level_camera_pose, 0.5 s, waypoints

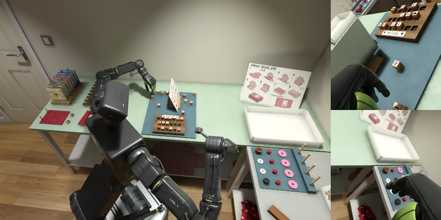R 243 816 493, 0 100 0, 78 0 62, 96, tips 15 -12 123, 21 106 124, 4 106 125, -13 107 122, -28 104 102. L -143 1010 1193, 0 100 -1, -80 0 61, 15, tips 15 -26 124, 16 -68 126, 6 -44 74, -10 -40 66, -21 -39 60. Base. Camera 1107, -2 72 70, 100 2 0
R561704373500600500578500562096t500500500i500500500m500500500r500500500l500500500 L464753548500600499420500561015t500500500i500500500m500500500r500500500l500500500 B500500500

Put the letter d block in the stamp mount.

L467759561500600500414500552015i500501500l500500499
